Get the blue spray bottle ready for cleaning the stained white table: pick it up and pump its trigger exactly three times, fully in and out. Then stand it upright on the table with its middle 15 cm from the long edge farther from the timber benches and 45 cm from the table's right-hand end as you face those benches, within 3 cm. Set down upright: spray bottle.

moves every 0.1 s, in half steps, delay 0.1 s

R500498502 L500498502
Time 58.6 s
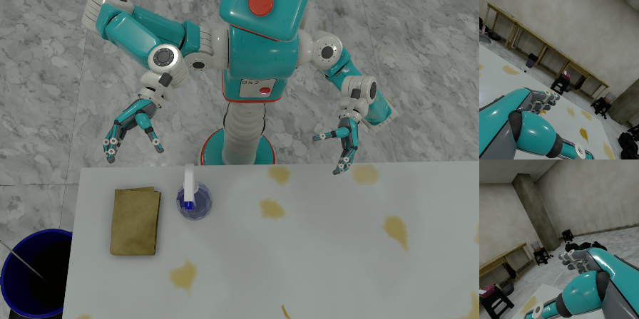C569 R467632302522519404403493476064t510492581i514569582m503570583r492570580l481569568e445639379 L555658314416509447446487583064t510508581i514431582m503430583r492430580l481431568e603695360

R500496504 L500496502
R500488504e506482502 L500488504e494494498
R500476504e508466504 L502476504e492484500
R502464506e508454504 L502464504e492474502
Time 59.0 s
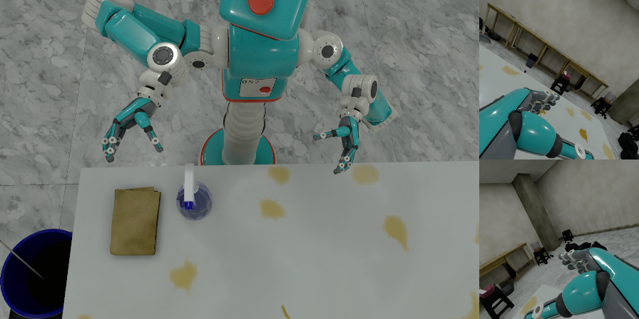C569 R467629302522519404403493476064t510492581i514569582m503570583r492570580l481569568e445635380 L555655314416509447446487583064t510508581i514431582m503430583r492430580l481431568e602693359

R502456504e508448504 L500456504e490464500
R500448502e510442504 L500448502e490456496
R500444502e512442505 L500444502e492452494
R500446504e510446504 L500446504e492454494
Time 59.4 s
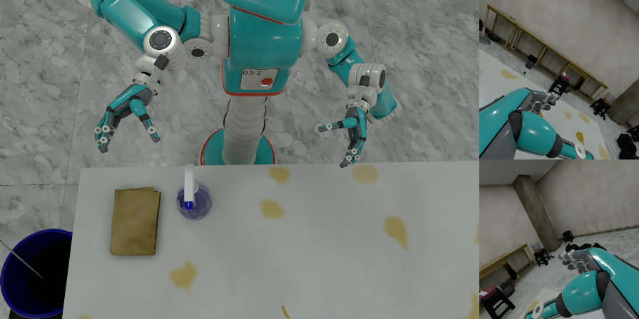C569 R467618302522519404403493476064t510492581i514569582m503570583r492570580l481569568e447623382 L555644314416509447446487583064t510508581i514431582m503430583r492430580l481431568e600684358

R500454504e508450502 L500454504e494460498
R500460502498500500500e506454500 L500460502e494466502
R500460502e506454498 L500460502e494464502
R500456504e506452500 L502456502e494462502
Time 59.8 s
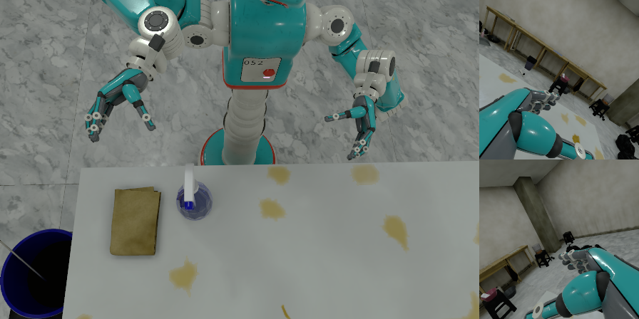C569 R467609302522518404403493476064t510492581i514569582m503570583r492570580l481569568e448613383 L555635314416509447446487583064t510508581i514431582m503430583r492430580l481431568e599675358

R500454504e506452500 L502456502e494460502
R502458504e504454498 L500458502e496464504
R502458502e506452498 L500456502e494462500
R500456502e506452498 L500456502e494462500
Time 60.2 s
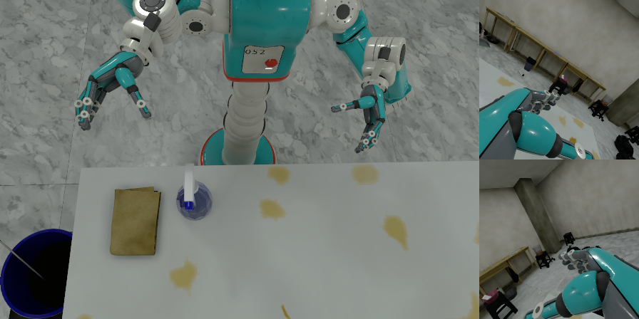C569 R467600302522518404403493476064t510492581i514569582m503570583r492570580l481569568e449603383 L555626314416509447446487583064t510508581i514431582m503430583r492430580l481431568e598666359

R500458502e504454498 L500458504e494462502
R500458502e504454498 L500458504e494462502
R500458504e506452498 L502458502e494462502
R500456504e506452498 L502456502e494462500
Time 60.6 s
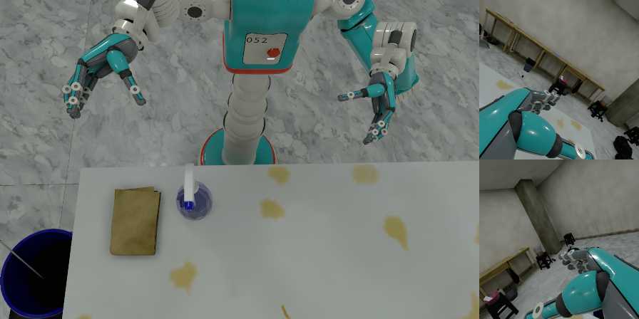C569 R467591302522518404403493476064t510492581i514569582m503570583r492570580l481569568e449593384 L555617314416509447446487583064t510508581i514431582m503430583r492430580l481431568e597658359

R500456502e506454498 L500456502e492462500
R500462502e504454496 L500462502e492466502
R502470502e502456496 L500470502e494474508
R502480502502500500500e502470496 L500480504e494484506
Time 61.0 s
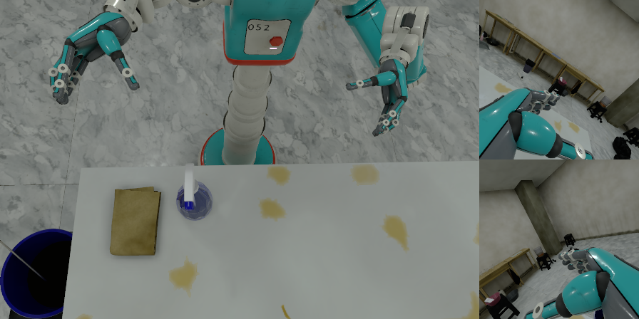C569 R467583302522518404403493476064t510492581i514569582m503570583r492570580l481569568e450583384 L555609314416509447446487583064t510508581i514431582m503430583r492430580l481431568e596650360

Re502486496 Le494496500
hold
hold
hold
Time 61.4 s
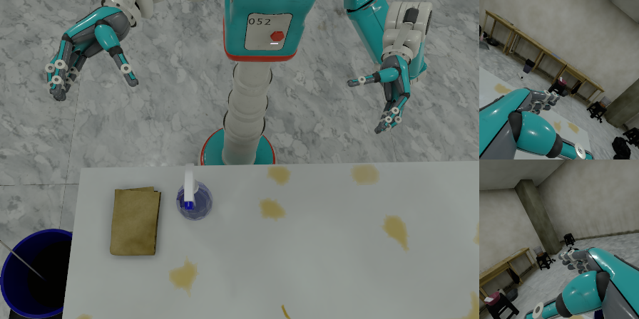C569 R467582302522519404403494476064t510492581i514569582m503570583r492570580l481569568e450582384 L555608314416509447446487583064t510508581i514431582m503430583r492430580l481431568e595650360

hold
hold
Re493510488
Re485518481 L502498502
R490516500504496500500e475532483
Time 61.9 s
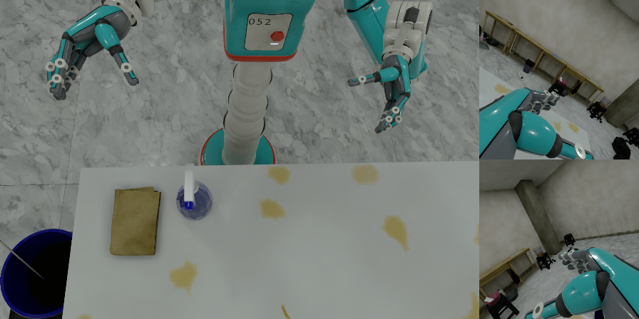C569 R467582302522519404403493476064t510492581i514569582m503570583r492570580l481569568e449583383 L555608314416509447446487583064t510508581i514431582m503430583r492430580l481431568e595650360

R474540495510490498500e464544490
R460562490516484499500
R452578490520482499500
R454588492520480499500
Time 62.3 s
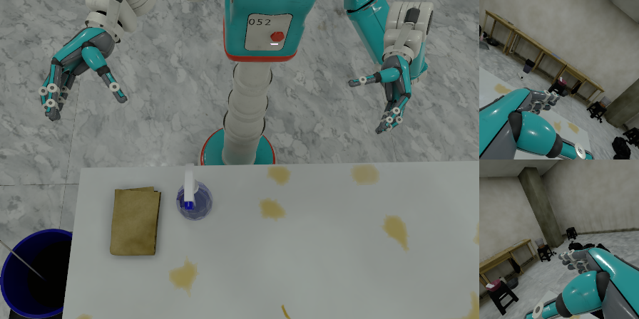C569 R460595300532529410406497466064t510492581i514569582m503570583r492570580l481569568e440595382 L555608314416509447446487583064t510508581i514431582m503430583r492430580l481431568e595650360

R458592494518480499500
R464594498514480499500
R470594503512480501500
R480596507510482500500e490646496
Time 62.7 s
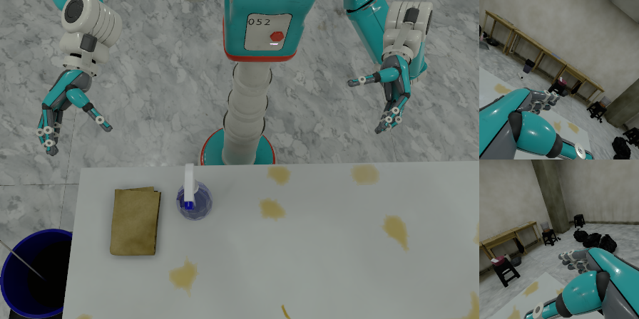C569 R452615298545539419412503452064t510492581i514569582m503570583r492570580l481569568e433616383 L554608314416509447446487583064t510508581i514431582m503430583r492430580l481431568e595650360

R488598509508482500500e510650494
R489602516506484500500e519616515
R495600520504486500500
R501598522502488500500
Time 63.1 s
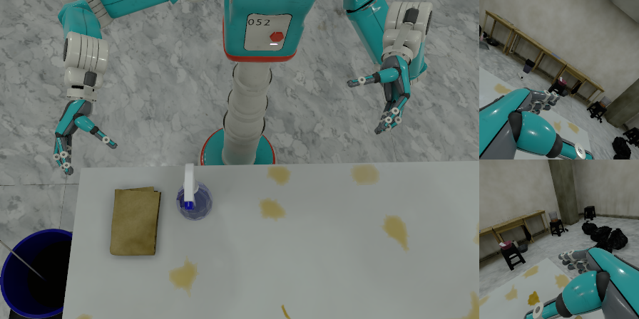C569 R450637301554542427418505442064t510492581i514569582m503570583r492570580l481569568e436642386 L554608314416509447446487583064t510508581i514431582m503430583r492430580l481431568e595650360

R507598524500490502500
R513598529500492502500
R521596531500494502500
R527592531500496504500
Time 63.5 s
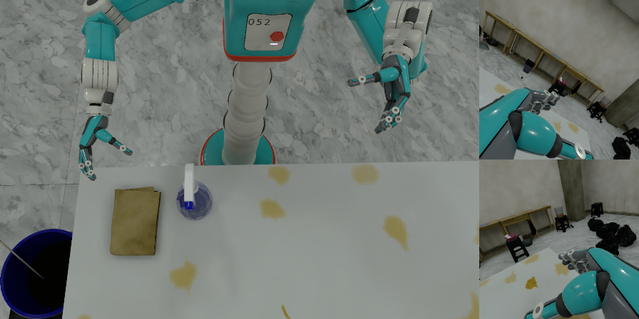C569 R452659306558543431422504437064t510492581i514569582m503570583r492570580l481569568e442654394 L554608314416509447446487583064t510508581i514431582m503430583r492430580l481431568e595650360

R532590536500496504500
R538586538502498504500e552548535
R542582540502500506500e572556535
R546576540502502506500e586556534
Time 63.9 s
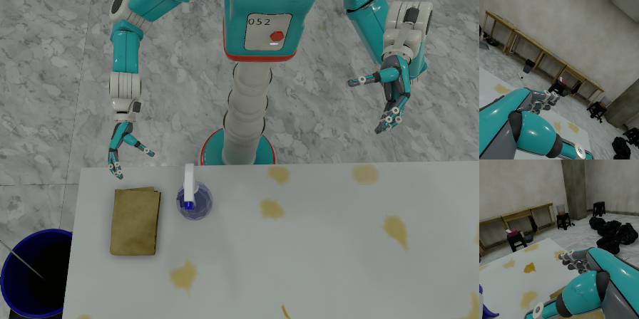C569 R459678314557545432423502436064t510492581i514569582m503570583r492570580l481569568e454664403 L554608314416509447446487583064t510508581i514431582m503430583r492430580l481431568e595650360

R548568538504504506500e591548530
R544558534504504506500e585534524
R539550530502502504500e573520521
R527534523502502502500e545510514
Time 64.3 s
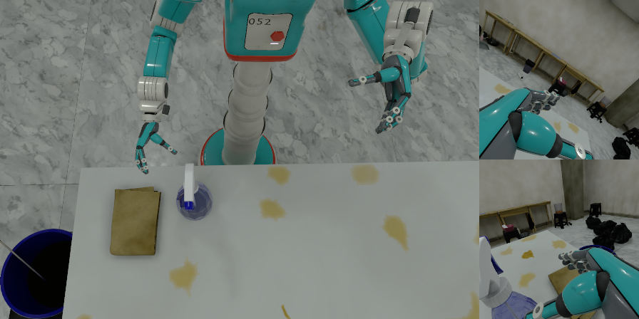C569 R469691321554549431421500438064t510492581i514569582m503570583r492570580l481569568e472672409 L555608314416509447446487583064t510508581i514431582m503430583r492430580l481431568e595650360

R511514513
hold
hold
hold
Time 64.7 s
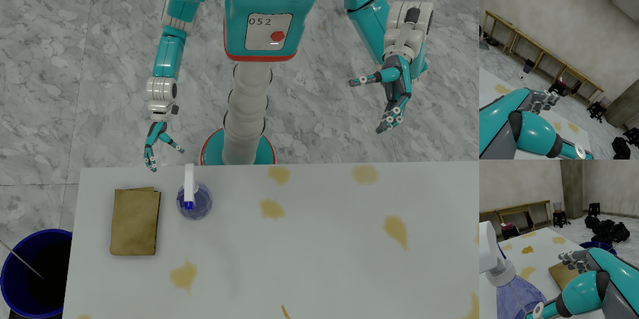C569 R470693322553550431421500439064t510492581i514569582m503570583r492570580l481569568e474672410 L555608314416509447446487583064t510508581i514431582m503430583r492430580l481431568e595650360

hold
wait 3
R517514483490500494500
R536528462483500487500
R544532450481500485500
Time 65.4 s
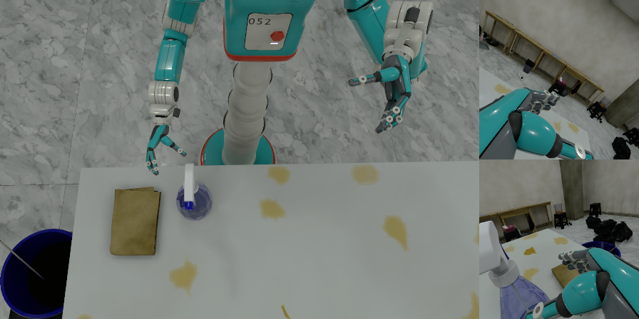C569 R474696318555543428421500439064t510492581i514569582m503570583r492570580l481569568e476674406 L555608314416509447446487583064t510508581i514431582m503430583r492430580l481431568e595650360

R547528448481500485500
R542520452485500487500
R536512458488500491500
R528508465492500494500
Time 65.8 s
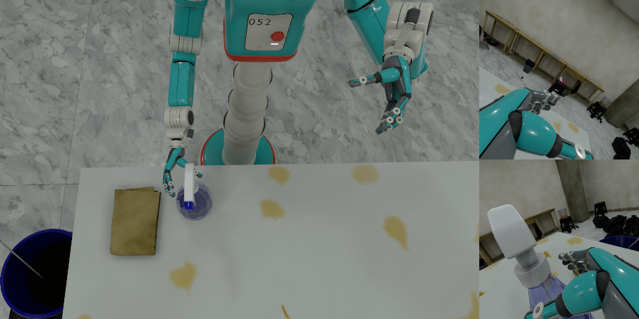C569 R483701307559529424421500439064t510492581i514569582m503570583r492570580l481569568e479676395 L555608314416509447446487583064t510508581i514431582m503430583r492430580l481431568e595650360

R521506475494500496500
R511502486
hold
hold
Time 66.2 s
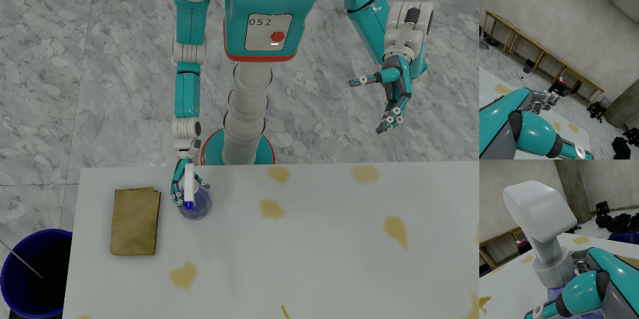C569 R486701303559526424421500439064t510492581i514569582m503570583r492570580l481569568e481677391 L555608314416509447446487583064t510508581i514431582m503430583r492430580l481431568e595650360

hold
R502500500t500505501i500495501m500495500r500495500l500497502
R506500496
R504498496t500506500i500494500m500495500r500495500l500496502
Rt500505500i500496500m500495500r500495500l500496502
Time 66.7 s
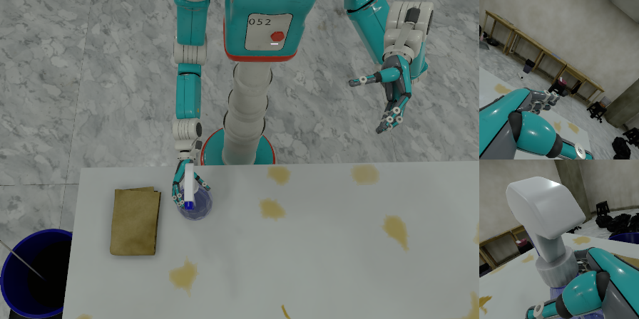C569 R487701302559526424421500439057t510498582i514564583m503565583r492565580l481565569e482677390 L555608314416509447446487583064t510508581i514431582m503430583r492430580l481431568e595650360

Rt500504500i500496500m500495500r500495500
Rt500505500i500496500m500495500r500495500l500497501
Rt500505500i500496500m500495500r500495500l500496501
Rt500505500i500496500m500495500r500495500
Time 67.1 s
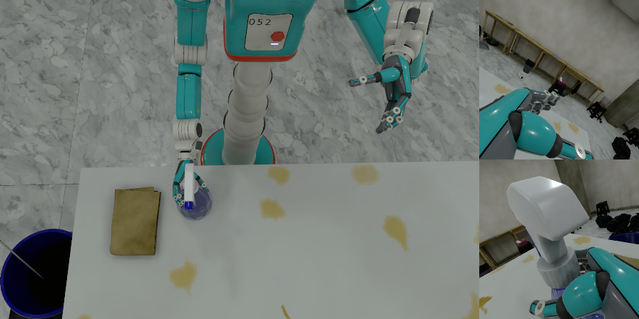C569 R487701302559526424421500439045t510503582i514559583m503559583r492559580l481561571e482677390 L555608314416509447446487583064t510508581i514431582m503430583r492430580l481431568e595650360

Rt500505500i500496500m500495500r500495500l500492501 Lt511494501i500495498m500498500
Rt500504500i500496500m500495500r500495500 Lt531475498i502487493m500489498r500495498l499499499
Rt500504500i500496500m500495500r500495500l500494500 Lt539455486i503481488m500480494r498487494l497496497
Rt500504500i500495500m500495500r500495500l501500500 Lt525442473i503479483m500475487r498483491l495492493
